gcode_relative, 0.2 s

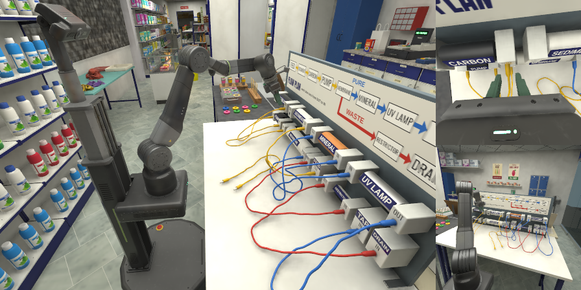R 687 281 247, 41 -1 -91, -1 -100 0, 30. Base. Camera 305 -789 635, 4 86 -51, 100 -7 -5

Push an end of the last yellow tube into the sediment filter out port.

G91 G1 X-1.6 Y-0.5 Z3.1
